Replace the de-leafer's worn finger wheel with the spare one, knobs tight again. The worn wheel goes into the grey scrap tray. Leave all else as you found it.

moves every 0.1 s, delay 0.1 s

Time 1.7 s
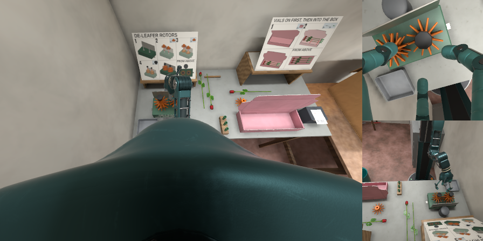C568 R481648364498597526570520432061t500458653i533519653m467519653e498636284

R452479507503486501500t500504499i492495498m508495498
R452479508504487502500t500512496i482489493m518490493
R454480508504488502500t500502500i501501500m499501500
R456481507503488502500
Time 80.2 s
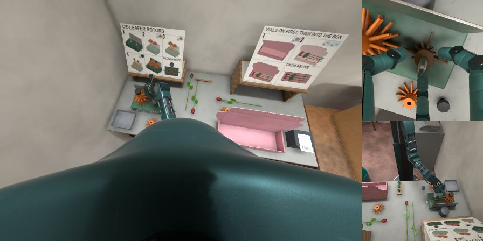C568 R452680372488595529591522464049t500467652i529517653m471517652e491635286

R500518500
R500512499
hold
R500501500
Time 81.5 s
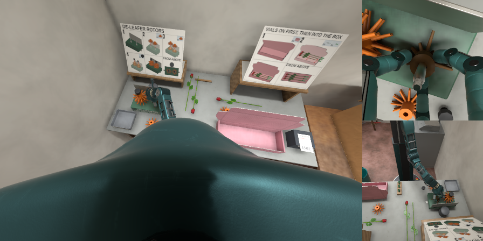C567 R452687372488595529591522464034t500475652i522512653m478513653e491635286

Rt500504500i500500499m499500500
Rt500503499i495497498m504497498
Rt500507497i489494495m511494495
Rt500511495i483490492m517490492
Rt500512495m517490492
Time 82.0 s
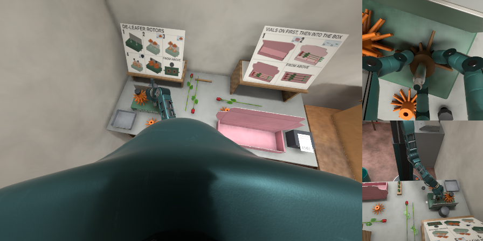C568 R452687372488595529591522464031t500477652i520512652m478512652e491635286

R500494500t500511495
R500483500
R500474500
R500468500
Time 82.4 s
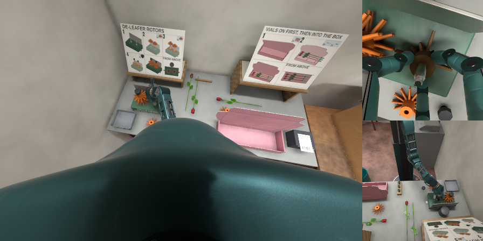C568 R452682372488595529591522464030t500478652i520511652m479512652e491635286

R500466500
R500466500
R500466500
R500466500
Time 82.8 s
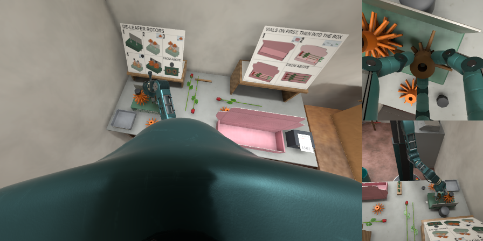C567 R452666372488595529591522464029t500478651i520511652m479512652e490634288

R497469496499499500500
R493475490499498499500
R485485480499495499500
R475497470499492500500
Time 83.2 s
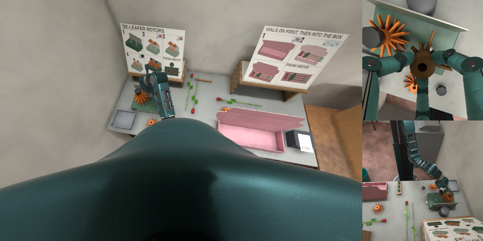C568 R450656369488595528591521466029t500478651i520511652m479512652e488633289

R467508464499489500500
R463515463499488500500
R460518467499488500500i484492493m517491492
R457521472500488500500i484492493m517491492
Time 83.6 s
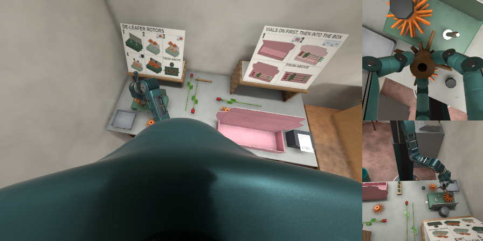C567 R435660354484596525596521480029t500478651i520511652m479512652e486636282

R456523477500488500500i484492493m517491492
R455524481500488500500i484493493m517491492
R453525485500489501500i484493493m517491492
R453526489500490501500i484493493m517491492
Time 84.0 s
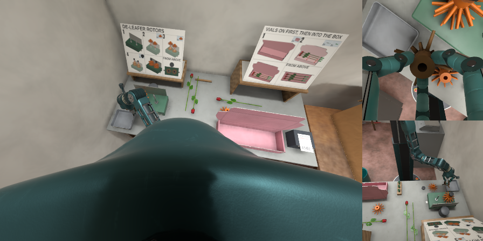C567 R416670344481596522598520498029t500478651i520511652m479512652e480635280

R453527493501491502500i484493493m517491492
R455527497501493502500i484493493m517491492
R464524499500495501500i484493493m517491492
R475519501500496501500i484493493m517491492
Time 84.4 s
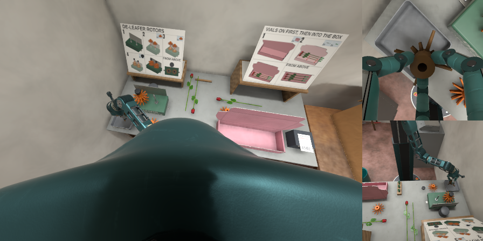C567 R397682341478595520597521509029t500478651i520511652m479512652e470631284

R486512501i484493493m517491492
R495505501i484493493m517491492
R500500501501500501500i483493493m517491492
R501499501i483493493m517491492
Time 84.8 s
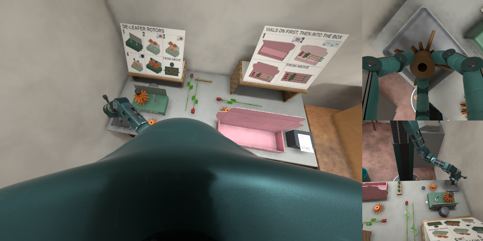C568 R391686341477595519597521512029t500478651i520511652m479512652e468629285

Ri483493493m517491492
R500504499i483493492m518491492
R500512498i483493492m518491492
R500521497i483494492m518491492
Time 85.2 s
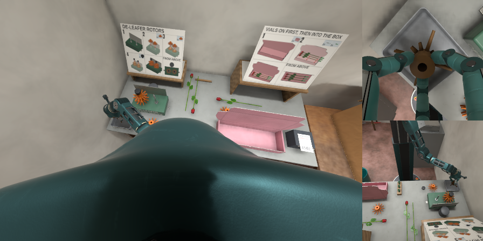C568 R391688341476595520597522512029t500478651i520511652m479512652e468629285

R500528497i483494492m518491491
R500527498i483494492m518491491
R500520500i483494492m518491491
R500514500i483494492m518491491
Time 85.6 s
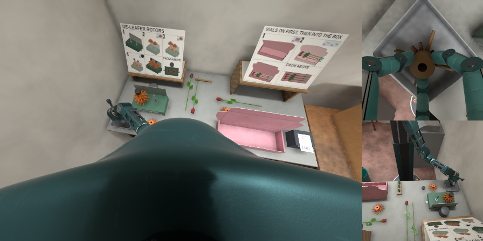C568 R391699341476595520597522512029t500478651i520511652m479512652e466628286

R500510500t500510496i483494492m518491491
R500506500i483494492m518491491
R501503500i483494492m518491491
Ri483494492m518491491
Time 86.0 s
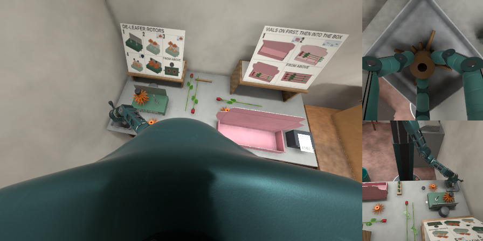C568 R391702341476595520597522512029t500478652i520511652m479512652e465627288

Ri483494492m518491491
Ri483495492m518491491
Ri483495492m518491491
Ri483495492m518491491
R500501499i483495493m518492491
Ri483495493m518492491
Ri483495493m518492492
Ri483495493m518492492
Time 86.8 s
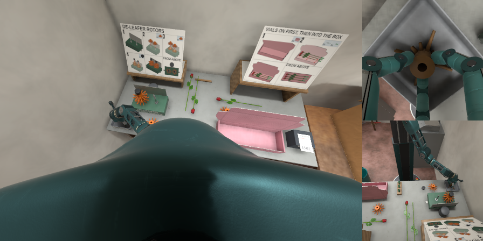C567 R391702341476595520597522512029t500478652i520511652m479512652e465627287

Ri483495493m518492492
R500501500t500508497i487496495m514494494
Rt500503499i495499498m505498498
Rt500499500i501500500m499500500
Rt500499500
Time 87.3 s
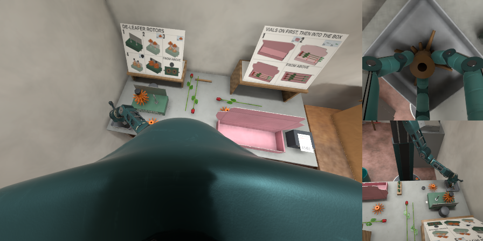C567 R391702341476595520597522512032t500476652i521512652m478513652e465627288

Rt500498500i501501500m499501500
Rt500498500i502501500m498501500
Rt500494500i505503500m495503500
Rt500492500i508504500m493504500
Rt500493500
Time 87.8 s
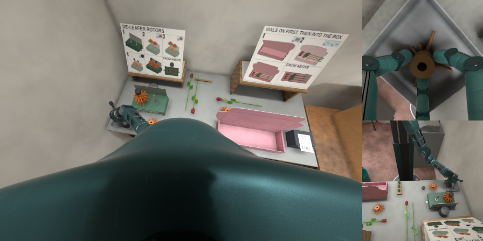C568 R392703340476595520597522512040t500472652i524514652m475515652e465627287

hold
Rm497502500
hold
R500498500
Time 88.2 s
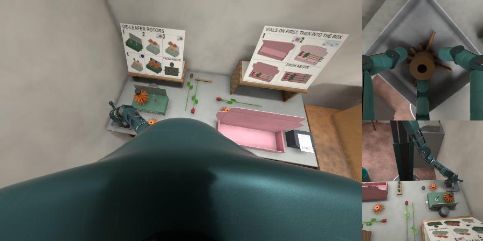C567 R391703340476595520597522512051t500466652i530517652m470517652e465627288

R500489500
R501480500m501500500
R509472499500502500500
R520468498499504500500
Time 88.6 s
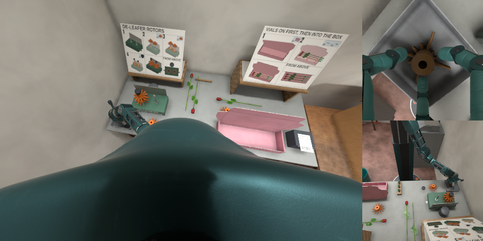C568 R392697340476595520597522512052t500466652i530517652m470518652e469630284

R534467497499507499500
R544469496499509499500
R550476496499510499500
R554484497500510498500
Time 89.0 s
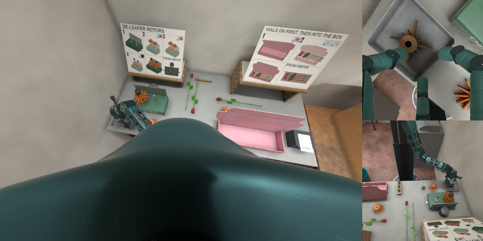C567 R407683339479595521598522501052t500466652i530517652m470517652e481637276

R556493497500510498500
R557499498500511498500
R557503500500512498500
R557504502500512498500
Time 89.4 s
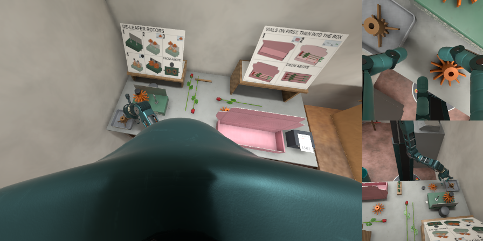C567 R434680338485596525597520484052t500466652i530517652m470517652e492641265

R557504504500512498500
R557504507500513498500
R556503509500514497500
R556502510501515496500
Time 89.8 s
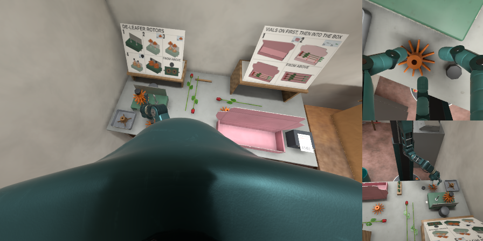C567 R459682341492596527592518466052t500466652i530517652m470517652e498642258

R556501512501515496500
R555501514501516497500
R555501516500516497500
R555500517500516496500
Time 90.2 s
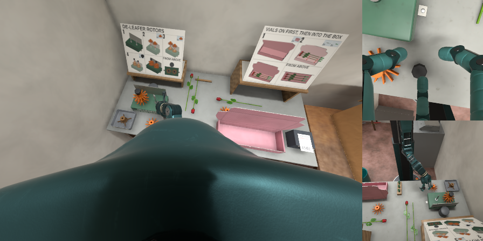C567 R479682346500596529584515448052t500466652i530517652m470517652e499642256

R555500518500517495500
R554501518500518495500
R554501518500518495500
R554501518499518495500
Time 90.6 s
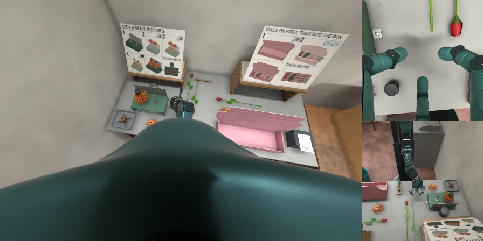C568 R503682353513596526569510428052t500466652i530517652m470517652e501641262

R553502517499519496500
R553502516499519496500
R553502515498519496500
R552503513498518496500
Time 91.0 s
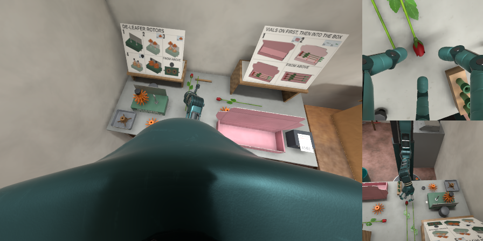C568 R526683360524595519547506412052t500466652i530517652m470517652e505640272

R550503511498518496500
R549503509497519496500
R549504506497519497500
R549505504498519498500
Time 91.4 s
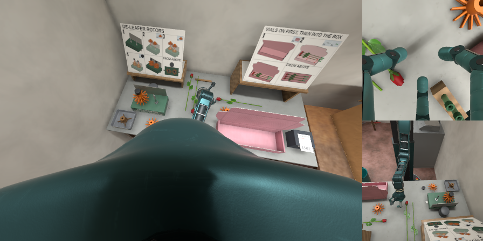C567 R548684365533594507521500402052t500466652i530517652m470517652e511636283

R548506500498519498500
R547507497498519498500
R546508494498518499500
R545509492499518499500
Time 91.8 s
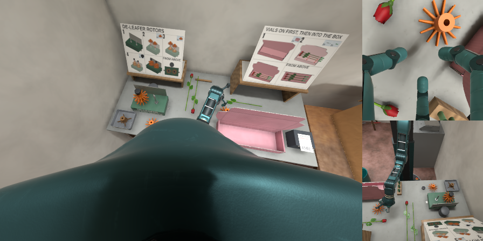C568 R569687364535594494493496400052t500466652i530517652m470517652e520630292

R536508492499515499500
R525505493499510500500
R513502496500505500500
hold
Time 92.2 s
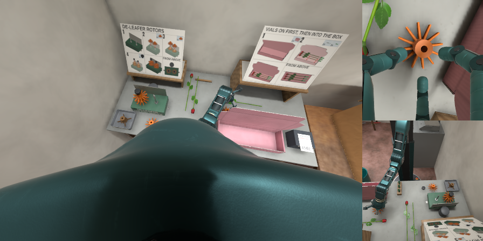C568 R583690361532594486474495404052t500466652i530517652m470517652e526625296

hold
hold
hold
hold
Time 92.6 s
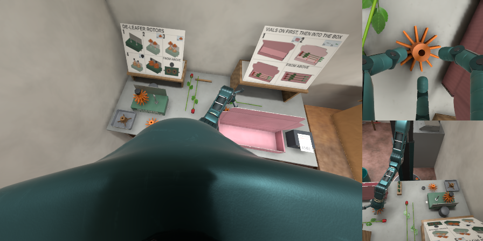C567 R583690361533593486474495404052t500466652i530517652m470517652e526626296

R504509497501503500500i499500500
R507517495502506501500t500504499i495497499m505497499
R507523496502505501500t500501500i498499500m501499500
R504525498501503500500t500502500i497498500m503498500
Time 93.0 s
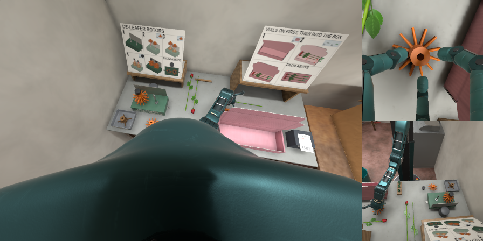C567 R586698359531594486468497405046t500468652i527516652m472516652e528624297

R501523499t500507498i491495497m508495497
R500517500t500501500i498499500m501499500
R499508500t500498501i503501501m498501501
R499502500
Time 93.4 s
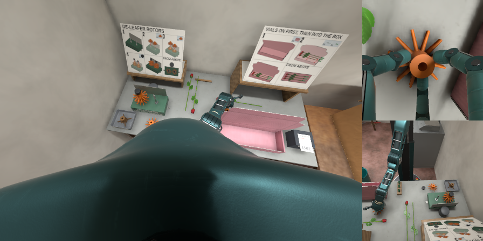C568 R586704359531594486467497406043t500469652i525515652m474515652e530621300

hold
R500500500
Rt500502500i497499500m502499500
Rt500505500i496497500m503498500
hold
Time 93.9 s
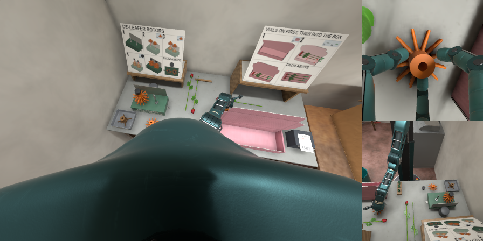C567 R586704359531594486467497406044t500469652i526515653m474515652e530621300

Rt500505500i496497500m503498500
Rt500505500i496497500m503498500
Rt500505500i496497500m503498500
Rt500501500i498499500m504498500
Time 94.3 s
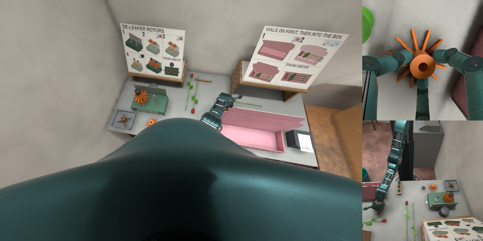C567 R586704359531594486467497406034t500475653i522512653m477513652e530621300

Rt500503499i496497498m503498499
Rt500508497i489494495m509495496
Rt500512495i485491492m514492493
R500498500t500509496i489493495m511494495
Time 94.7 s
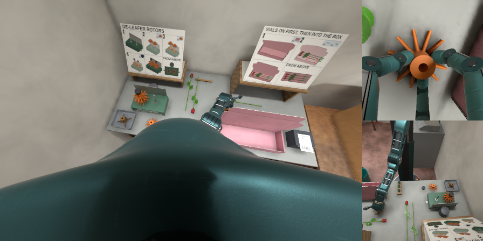C568 R586704359531594486467497406030t500477652i520511652m479512652e530621300

R499491501500499500500
R496482502500497500500
R487471504500492500500
R478464507500486500500t500509496i489494495m512493494
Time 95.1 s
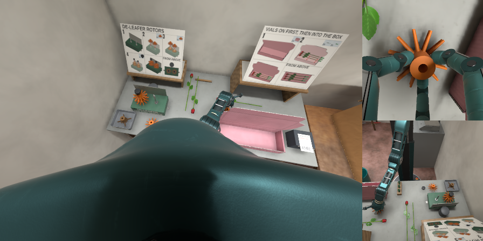C568 R583697360532594488472497404030t500477652i519511652m479512652e526626296

R471465508500483500500t500510496i488493495m513492494
R467470508499482500500t500511495i486492493m515491492
R464476508499481500500t500512495i485492493
R463481507499481500500
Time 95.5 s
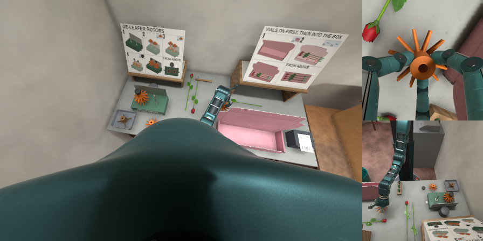C567 R570683364534594497499497400029t500477652i519511652m479512652e519631290

R462484505500482500500m515491492
R461485504500482501500
R461486503499481501500
R461486503499481500500
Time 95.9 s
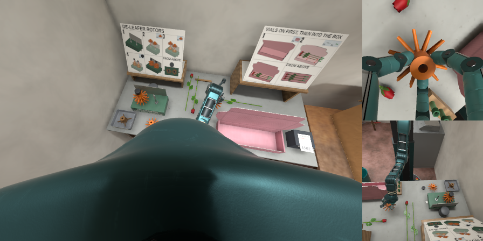C567 R553677366534594506526497404029t500477652i519511652m479512652e513634285

R461486503500482500500
R460486501500482501500
R461485501500481501500
R461485500499481500500
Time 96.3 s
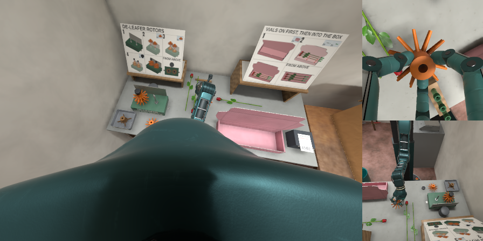C568 R536670366531594516552497415029t500477652i519511652m479512652e509636283

R461485500499482500500
R461485500500482501500
R461486500500481501500
R462487500499481501500
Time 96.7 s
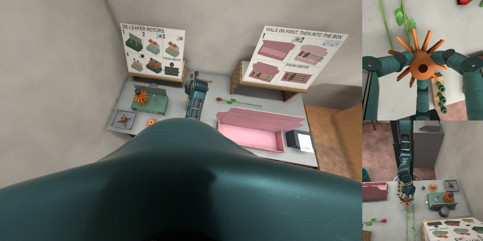C568 R519664366526594523574497432029t500477652i519511652m479512652e505637282

R463488500499482500500
R463488501500482500500
R462489502500482501500
R462490502500481501500
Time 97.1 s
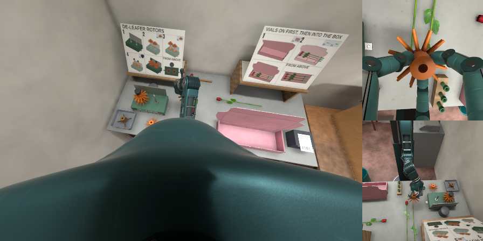C567 R500658367517594530591497458029t500477652i519511652m479512652e502636285

R463491502500481500500i486492493m515490492
R463492503500482500500
R462493504499482501500
R461493504499481501500
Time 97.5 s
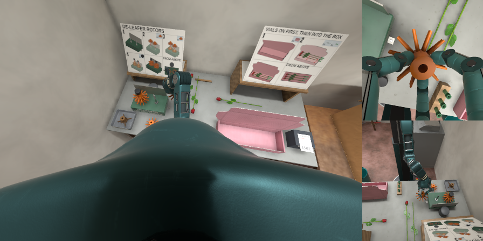C567 R486655368510594533598496481029t500477652i519511652m479512652e499634289

R461494504500481500500m515490492
R460495504500482500500m515490492
R459497505500482501500m515490492
R459500506500482501500i486493494m515490492
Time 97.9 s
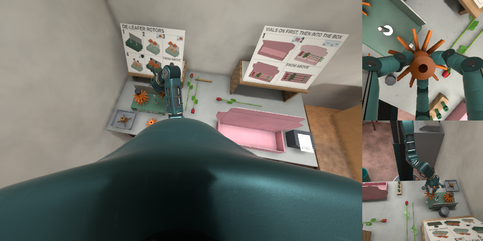C567 R466654370499594534599496512029t500477652i519511652m479512652e494631295

R460507506500483500500i486493494m515490492
R463512506500486500500i486493494m515489492
R474515504500491501500i486493494m515489492
R487513502500496501500i486493494m515489492
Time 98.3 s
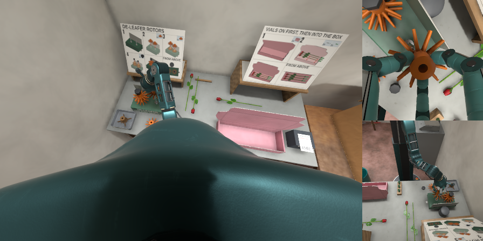C568 R453658372494594533596496528029t500477652i519511652m479512652e488628298

R496508500i486493494m515489492
R499502500500499500500i486493494m515489492
Rt500510496i488494495m513491493
Rt500508497i491496497m510492495
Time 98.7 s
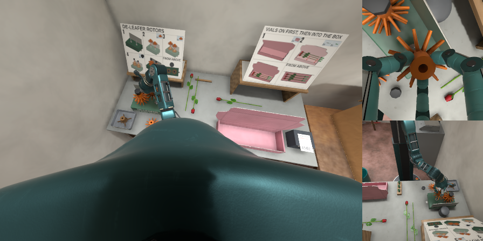C567 R452660372493594533595496530029t500477652i519511652m479512652e488628299

R500500500i491496497m510492495
Ri490495496m510492495
R500501501499500500500i490495496m510492495
R500504502496500500500i490495496m510492495
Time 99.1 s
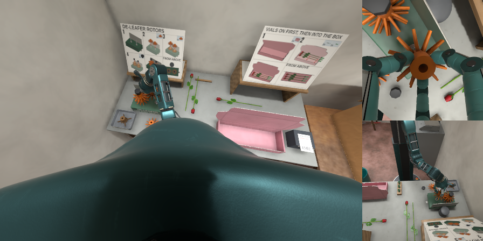C567 R452660372493594533595497530030t500477652i520511652m479512652e488628299

R500507503495500500500i490495496m510492495
R499509502i490495496m511492495
R500510501499500499500i490495496m511492495
R500511499i490495496m511492495
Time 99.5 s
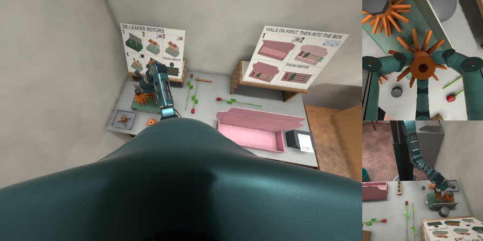C568 R452665373494596528595497530030t500477652i520511652m479512652e487626300

R500512499i490495496m511492495
R500516499i490495496m511492495
R500520500i490496496m511492494
R500525500i490496496m511491494
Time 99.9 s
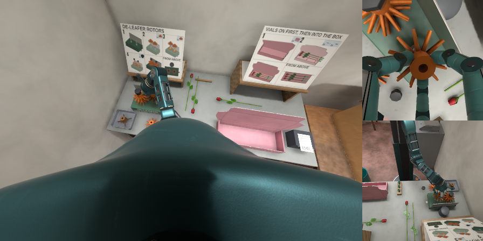C567 R451671373494596528595497530030t500477652i520511652m479512652e488627299

R500526500i490496496m511491494
R500526500i490496496m511491495
R500524500t500509496i488495495m512491493
R500520500t500508497i490496496m511491494
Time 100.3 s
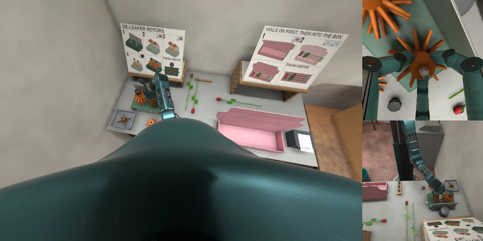C567 R452682373494596528595497530030t500477652i519511652m479512652e488628298

R500516500i490496496m511491494
R500512500i490496496m511491494
R500507500i490496496m511491494
Ri491496496m511491494
